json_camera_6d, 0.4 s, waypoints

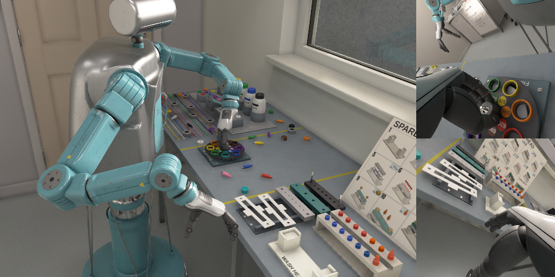R 4 246 995, -1 89 45, 100 1 1, 96, tips 15 -12 123, 23 106 124, 6 106 125. L 62 24 1475, 3 90 44, 20 -44 88, 19, tips 16 -29 124, 24 -61 125, 6 -63 125. Base. Camera 725, 1 -89 -45
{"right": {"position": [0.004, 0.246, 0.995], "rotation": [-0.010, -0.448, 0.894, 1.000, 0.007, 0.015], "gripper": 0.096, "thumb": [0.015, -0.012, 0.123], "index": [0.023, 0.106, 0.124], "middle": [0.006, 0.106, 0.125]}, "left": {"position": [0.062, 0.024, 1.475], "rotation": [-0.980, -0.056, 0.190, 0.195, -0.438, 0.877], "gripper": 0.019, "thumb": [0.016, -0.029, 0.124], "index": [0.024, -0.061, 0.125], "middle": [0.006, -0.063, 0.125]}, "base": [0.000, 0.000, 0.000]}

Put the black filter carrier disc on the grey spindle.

{"right": {"position": [0.004, 0.246, 0.995], "rotation": [-0.010, -0.448, 0.894, 1.000, 0.006, 0.015], "gripper": 0.096, "thumb": [0.015, -0.012, 0.123], "index": [0.023, 0.105, 0.124], "middle": [0.006, 0.106, 0.125]}, "left": {"position": [0.062, 0.025, 1.475], "rotation": [-0.980, -0.056, 0.190, 0.195, -0.439, 0.877], "gripper": 0.024, "thumb": [0.015, -0.026, 0.125], "index": [0.024, -0.065, 0.125], "middle": [0.006, -0.067, 0.126]}, "base": [0.000, 0.000, 0.000]}
